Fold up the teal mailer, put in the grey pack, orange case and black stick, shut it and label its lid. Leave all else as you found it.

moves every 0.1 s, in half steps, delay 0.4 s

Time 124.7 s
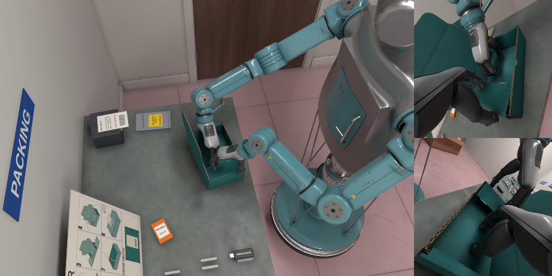C557 R497799432492600497528499404037t516522624i521573625m504575625e550735488 L512785406499598481595495468070t515495624i521412626m508407628e588750359

R501524503 L496522498501498489500t501491500i500505500m499498500
R500532504501502503500 L497522496497488485500t501492500i500505500m500502500
L496518498496488486500t502491500i500505500m500504500
R501532507 Lt502490500i500505500m500505500
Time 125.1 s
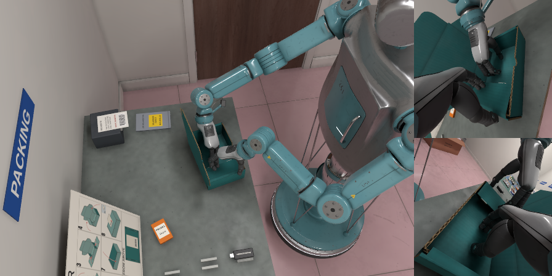C557 R497799432492600496528499404038t516520624i522574625m504575625e550735488 L512786406501598482594493467069t514494624i521414625m505406626e587750359

Lt503489499i500505499m500506500
Lt503492500i500502500
Lt503495500i500499500m500504500
hold
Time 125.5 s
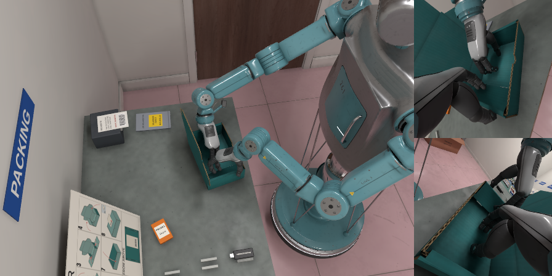C557 R497799431491599496527499404039t516519624i522573625m504575625e551735488 L513789406510598481595485472061t512489624i521420626m504405625e585749361

L496508498500492496500t503497500i500498500
L499514497498482492500t503502500i500493500m500502500
L501518494497478489500t503508500i500488500m499502500
L503518490498482487500t503510500i500488500
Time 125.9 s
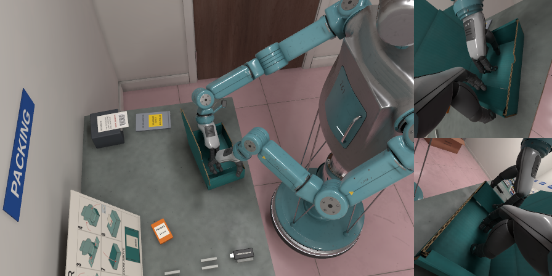C557 R497799431491599496527499404039t516519624i522572625m504575625e551735488 L513789406510598481595485472058t512488624i521423625m505407625e585749361

L503516486498488490500t503509500
L505518482498488492500t502507500
L507518479497488494500m498505501
L508516477497488494500t501500500
